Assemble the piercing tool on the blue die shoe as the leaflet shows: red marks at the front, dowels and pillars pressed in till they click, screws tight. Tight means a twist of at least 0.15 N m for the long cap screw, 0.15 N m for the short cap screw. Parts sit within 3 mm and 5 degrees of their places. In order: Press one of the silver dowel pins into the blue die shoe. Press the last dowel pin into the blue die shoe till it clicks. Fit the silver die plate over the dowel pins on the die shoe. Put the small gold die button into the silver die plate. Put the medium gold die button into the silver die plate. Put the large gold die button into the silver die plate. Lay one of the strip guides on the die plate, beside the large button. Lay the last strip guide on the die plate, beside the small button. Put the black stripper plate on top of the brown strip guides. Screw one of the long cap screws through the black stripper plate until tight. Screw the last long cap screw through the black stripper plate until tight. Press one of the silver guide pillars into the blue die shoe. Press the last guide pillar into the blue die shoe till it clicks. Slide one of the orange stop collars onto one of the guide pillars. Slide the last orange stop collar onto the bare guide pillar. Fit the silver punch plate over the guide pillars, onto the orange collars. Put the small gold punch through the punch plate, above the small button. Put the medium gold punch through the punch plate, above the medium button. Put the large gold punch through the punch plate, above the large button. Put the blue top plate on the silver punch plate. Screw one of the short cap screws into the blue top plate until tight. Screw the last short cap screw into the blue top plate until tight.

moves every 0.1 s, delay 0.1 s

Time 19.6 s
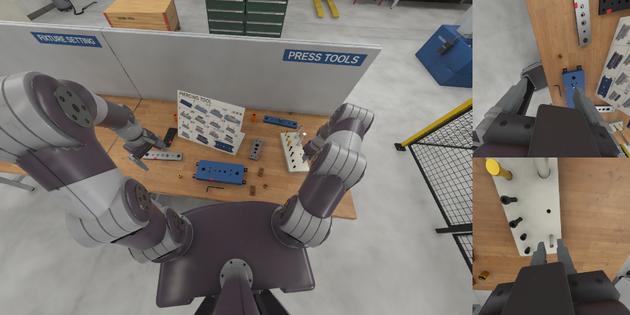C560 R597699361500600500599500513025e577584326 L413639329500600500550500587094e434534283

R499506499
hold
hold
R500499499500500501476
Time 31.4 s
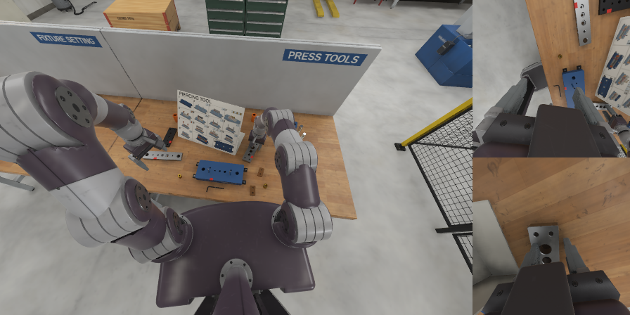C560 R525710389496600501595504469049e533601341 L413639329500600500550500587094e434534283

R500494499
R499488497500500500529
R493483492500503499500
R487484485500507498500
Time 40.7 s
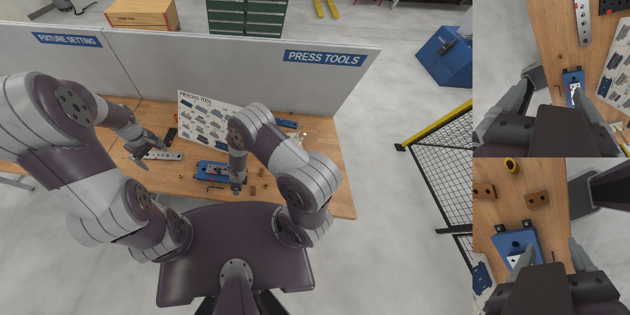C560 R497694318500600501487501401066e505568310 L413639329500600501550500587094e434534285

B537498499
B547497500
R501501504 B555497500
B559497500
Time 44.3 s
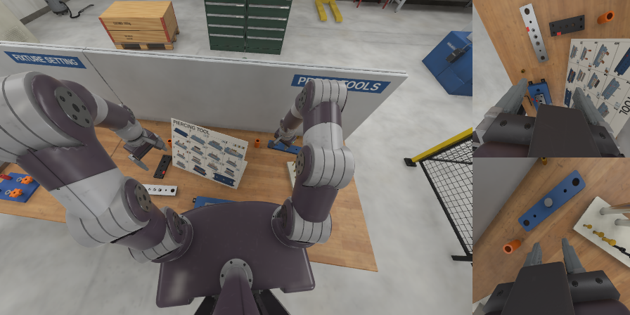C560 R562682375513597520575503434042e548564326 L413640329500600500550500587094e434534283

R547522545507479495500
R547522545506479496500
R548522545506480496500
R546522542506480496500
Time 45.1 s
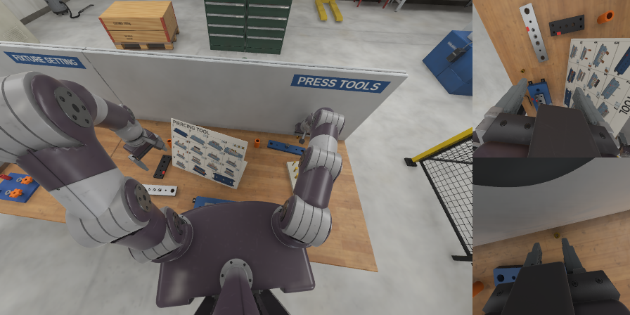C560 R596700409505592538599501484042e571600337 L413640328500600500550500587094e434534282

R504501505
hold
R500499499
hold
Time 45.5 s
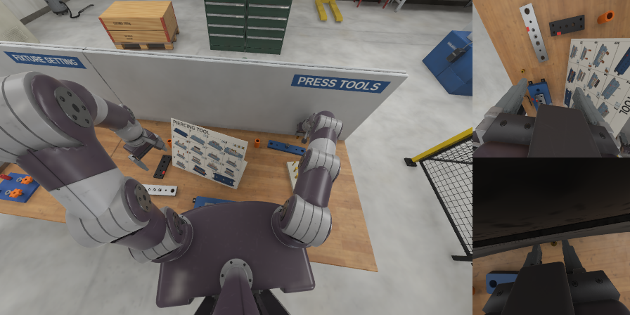C560 R598701411505591540599500487042e573606337 L413640328500600500550500587094e434534282

hold
R500505499
R500512498
R501518497
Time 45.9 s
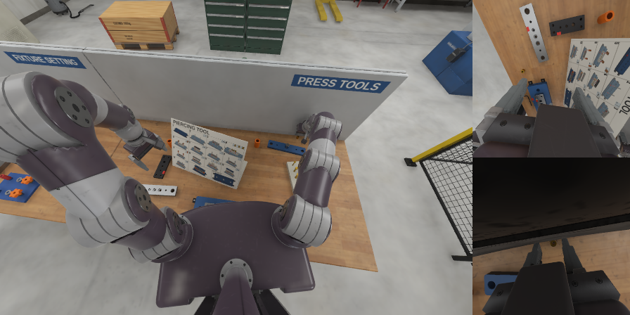C560 R599704411505591540599500487042e573609337 L413640329500600500550500587094e434534282

R501517498
R500515498
R500510499
R500505499
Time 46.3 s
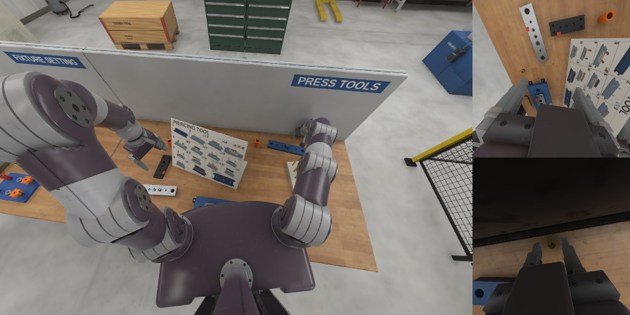C560 R599711410505591540599500487042e573614337 L413640328500600500550500587094e434534282

hold
hold
R499498499500500500460
R499498499500500500460
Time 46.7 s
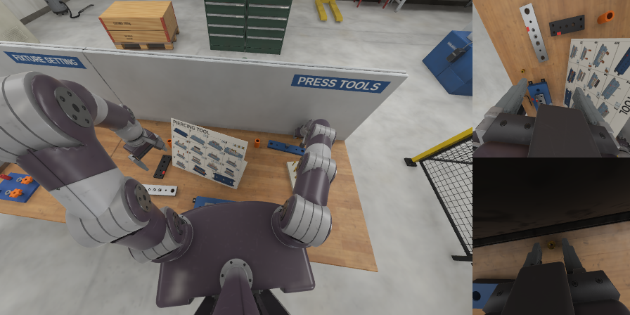C560 R599712411505591540599500487042e573616337 L413640328500600500550500587094e434534282

R499499499500500500470
hold
hold
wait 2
R500491498
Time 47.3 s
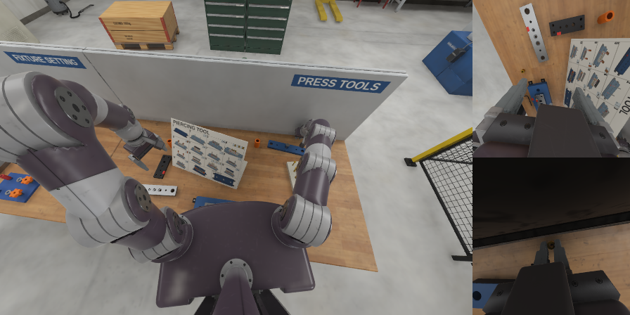C560 R599712411505591540599500487015e573616337 L413640329500600500550500587094e434534283

R500480498
R501463496501500499500
R501450493
R501444491501500500500
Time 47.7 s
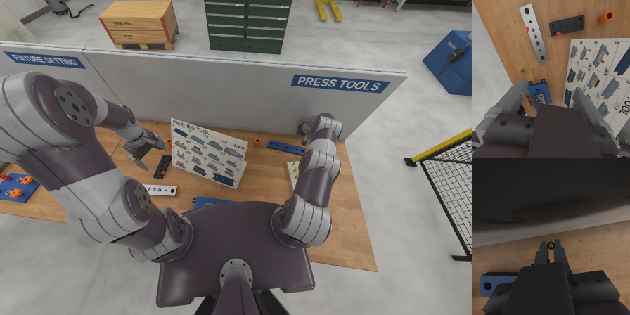C560 R599701410506591541599499487015e573607337 L413640328500600500550500587094e434534282

R500446492501500500500
R494458496
R490472500498500501500
R494485505
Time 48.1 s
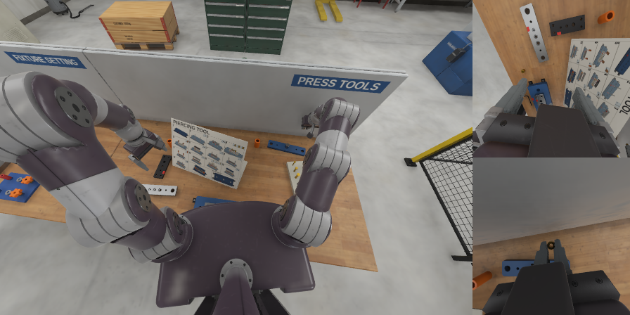C560 R598682408506590542599499487015e573586334 L413640329500600500550500587094e434534283

R502494508
R505498506499499500500
R504499502
hold
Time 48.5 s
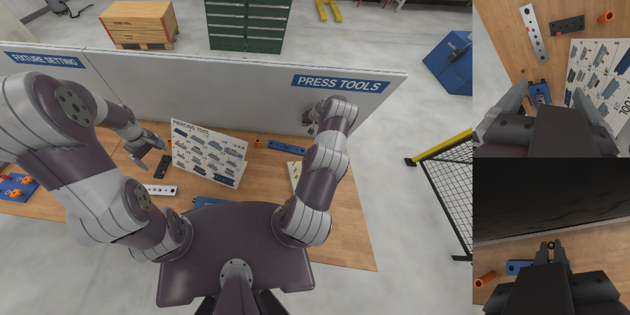C560 R599679410505592540599500487015e572587334 L413640328500600500550500587094e434534282

hold
hold
hold
hold
hold
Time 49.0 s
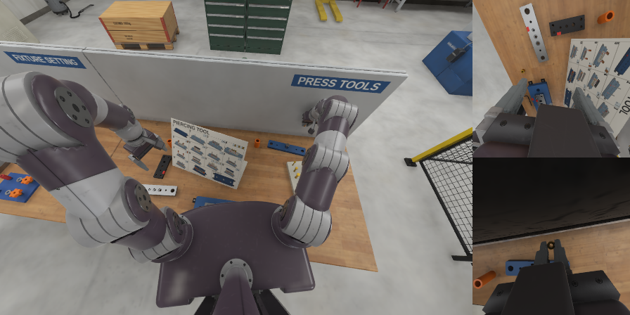C560 R599679411505591540599500487015e572587335 L413640329500600500550500587094e434534282

B499502499
B496507495
B491516489
B485525483
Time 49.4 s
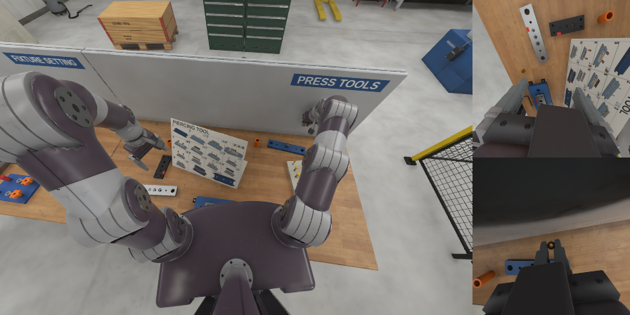C560 R598680410505592540599500487015e571587334 L412640328499600500550500587094e433534282

R496495496 B481532478
B477539474
B474546469
B471552465
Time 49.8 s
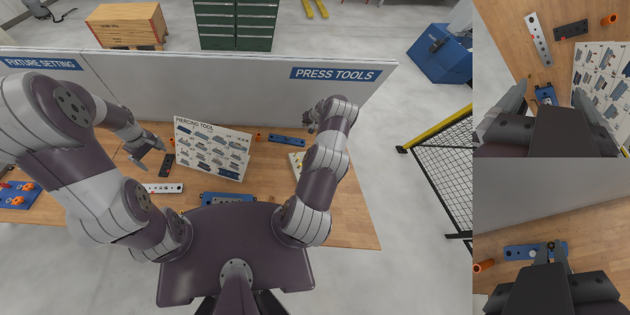C560 R598679410505591540599500487015e573586337 L412639328500600500550500587094e435534283

B468555463
B467558461
B466561459
B465562458
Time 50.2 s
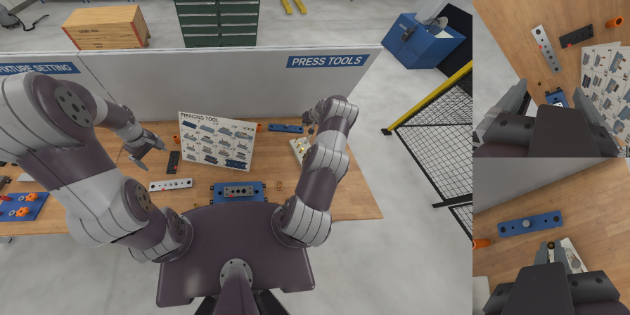C560 R599679410505591540599500487015e573587338 L412639328500600500550500587094e436534284

B466560459
B467559461
B469555463
B471551465
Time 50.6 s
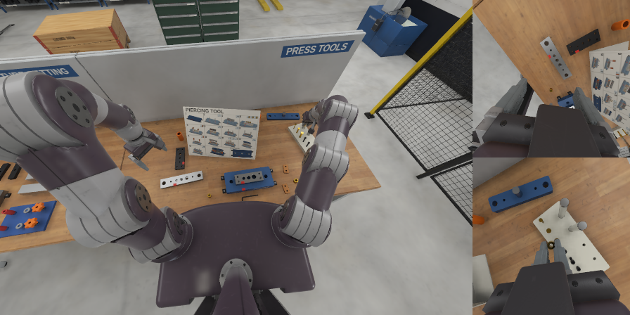C560 R599679411505591540599500487015e574587338 L413640329500600500550500587094e436534284

B474545469
B477540473
B481532479
B486524484
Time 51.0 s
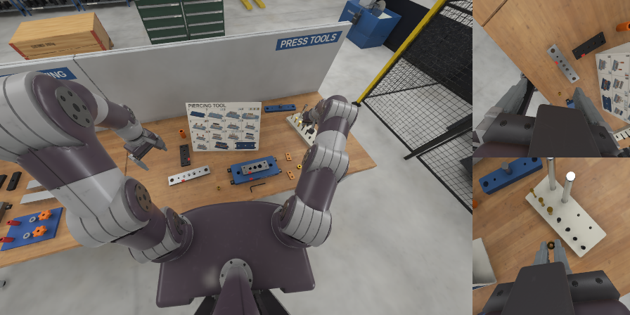C560 R599679411506591540599500487015e574587337 L413640329500600500550500587094e436534284

B491516489
B496507495
hold
hold
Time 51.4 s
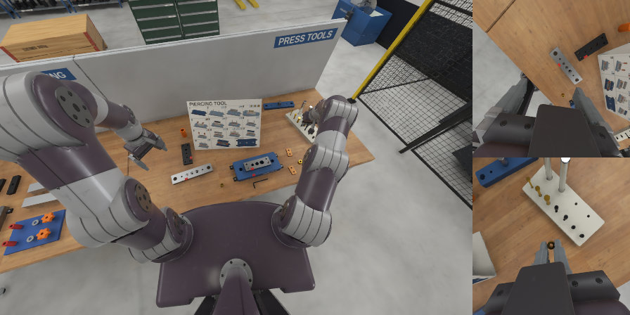C560 R599679411506591540599499487015e573587335 L413640329500600500550500587094e435534283

hold
hold
hold
hold
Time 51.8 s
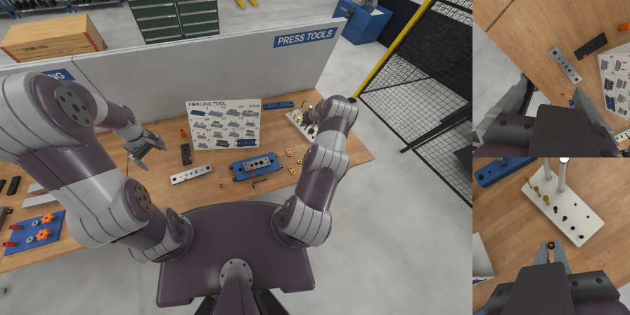C560 R599680410505591540599500487015e572587334 L413640328500600500550500587094e434534282

hold
hold
hold
R491500493500499500500
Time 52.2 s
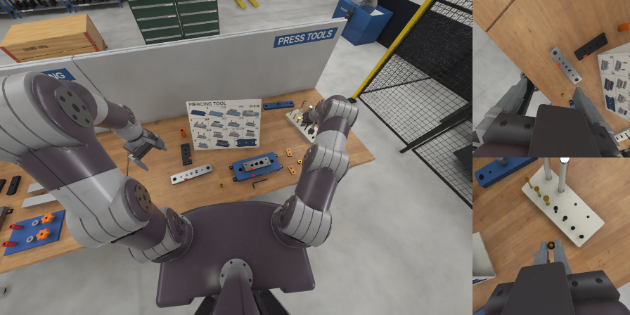C560 R599679410505591540599500487015e572587334 L413640329500600500550500587094e434534282

R480502484500497500500
R464505474500494500500
R451508465500493500500
R446509460500492500500
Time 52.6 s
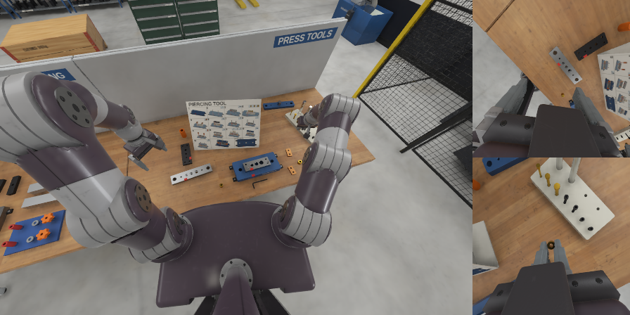C560 R588681403503591541600499493015e569581333 L413640328500600500550500587094e434534282

R444510458499491501500
R444510458499491501500
R443511457499491501500
R443511457499491501500
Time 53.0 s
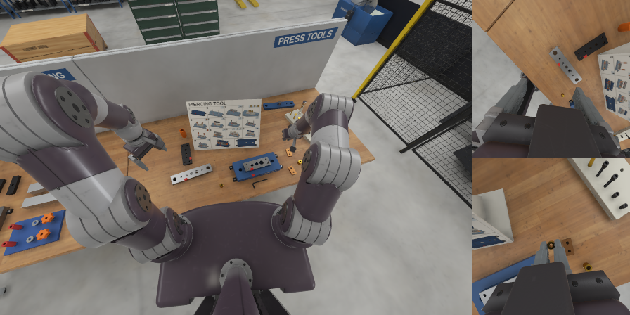C560 R565686386499591541600499505015e558575326 L413640329500600500550500587094e434534282

R442511457500491501500
R443511458500491501500
R446511460500491501500
R458508469499493501500
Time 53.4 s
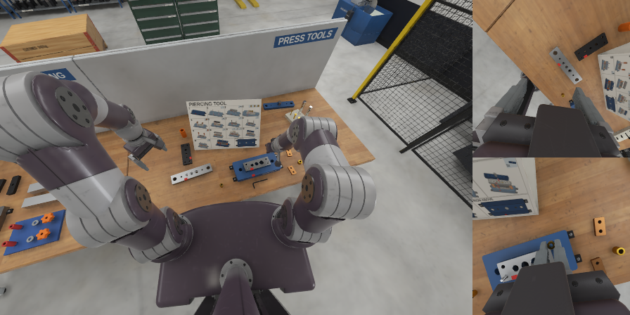C560 R541690369494591540598499517015e545578310 L413640329500600500550500587094e434534283

R471505480499495501500
R478504485500497501500
R480504485500497501500e491497499 Le500500500
R480503484500496501500e490494504
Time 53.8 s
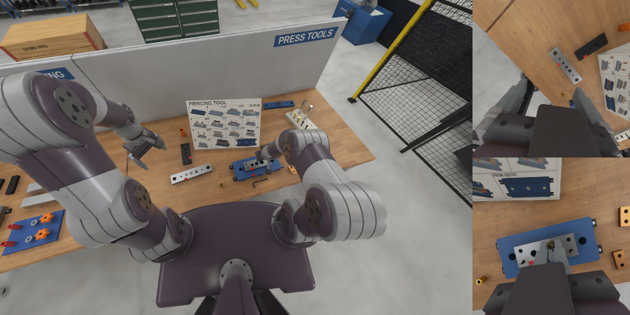C560 R529691360491592539597499523015e538578301 L413638329500600500550500587094e434533282

R476505483500496500500e487497504
R475509480500496500500e486501500 Le499500502
R482504485e490500499
R493501493e496500501
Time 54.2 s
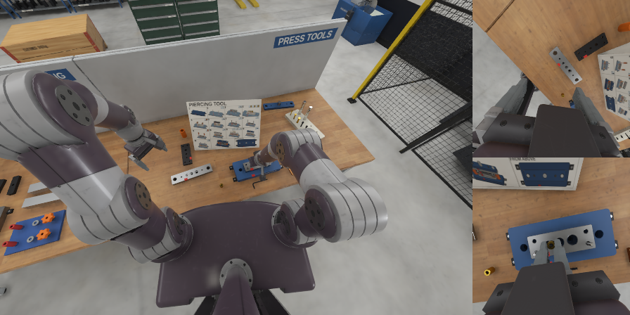C560 R520695353489592538596500528015e534579301 L413640329500600500550500587094e434534283

R499499498500499500500e498499502
Re499500501
hold
hold
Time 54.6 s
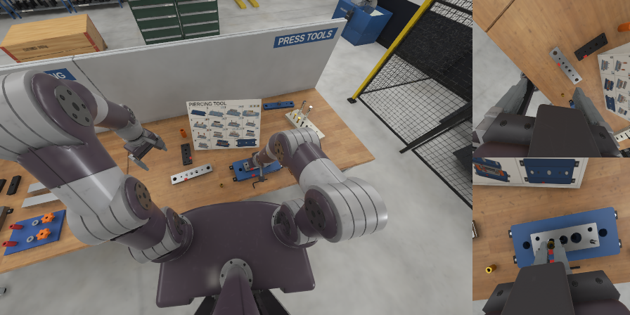C560 R519695353488592538596500529015e532579302 L413640329500600500550500587094e434534283

R499505500501500501500
R499510501
R500511501
R500508500
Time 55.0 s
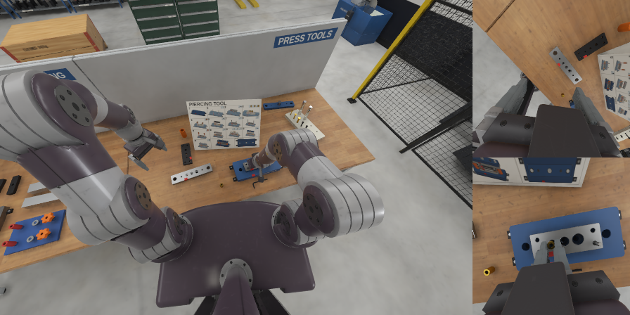C560 R519698353488591539596500529015e532581303 L413640329500600500550500587094e434534283

R500504499
hold
R500501500
hold
